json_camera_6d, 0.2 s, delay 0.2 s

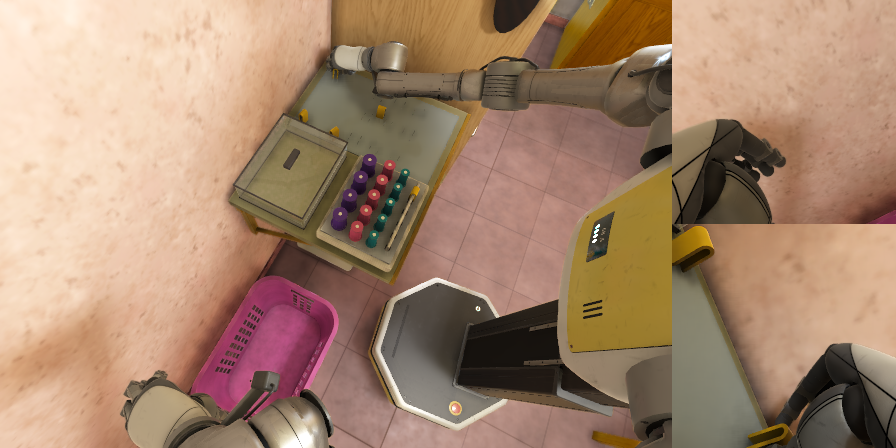R 0 -498 1178, -25 -16 95, -94 -20 -28, 6, tips 16 34 134, 17 66 136, 7 47 80, -11 43 72. L -197 245 509, -3 37 93, 94 34 -11, 104, tips 9 10 133, 25 -112 135, 6 -113 135, -11 -113 131. Base. Camera 950, 3 -37 -93
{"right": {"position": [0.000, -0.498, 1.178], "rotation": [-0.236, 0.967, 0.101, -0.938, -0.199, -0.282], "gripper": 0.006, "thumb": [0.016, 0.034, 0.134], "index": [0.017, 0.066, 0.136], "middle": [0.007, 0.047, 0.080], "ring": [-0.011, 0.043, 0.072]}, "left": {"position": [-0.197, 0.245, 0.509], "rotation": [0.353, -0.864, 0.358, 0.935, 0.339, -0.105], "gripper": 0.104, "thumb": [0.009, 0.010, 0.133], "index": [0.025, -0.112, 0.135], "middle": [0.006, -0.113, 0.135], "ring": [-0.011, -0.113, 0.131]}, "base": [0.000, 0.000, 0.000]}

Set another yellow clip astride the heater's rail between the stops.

{"right": {"position": [0.001, -0.498, 1.167], "rotation": [-0.239, 0.966, 0.101, -0.938, -0.203, -0.279], "gripper": 0.000, "thumb": [0.017, 0.048, 0.130], "index": [0.019, 0.054, 0.132], "middle": [0.007, 0.047, 0.075], "ring": [-0.011, 0.043, 0.067]}, "left": {"position": [-0.197, 0.245, 0.509], "rotation": [0.353, -0.865, 0.358, 0.935, 0.339, -0.105], "gripper": 0.104, "thumb": [0.009, 0.010, 0.133], "index": [0.025, -0.112, 0.135], "middle": [0.006, -0.113, 0.135], "ring": [-0.011, -0.113, 0.131]}, "base": [0.000, 0.000, 0.000]}
